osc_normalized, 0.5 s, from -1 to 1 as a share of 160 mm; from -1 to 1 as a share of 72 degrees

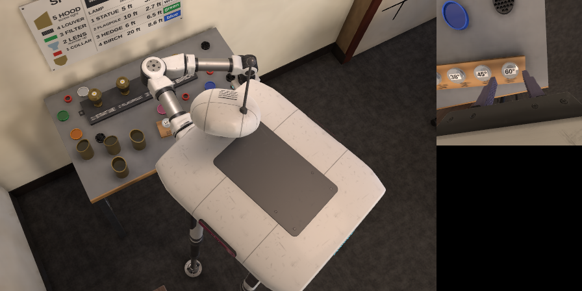R 384 -388 73, 0 1 -100, -32 -95 -1, 55. Base. Camera -163 439 1719, 25 -32 -91, -72 -69 5

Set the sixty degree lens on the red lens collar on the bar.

[0.001, -0.009, -0.048, 0.000, 0.000, 0.000, 0.00, 0.000, 0.000, 0.000]
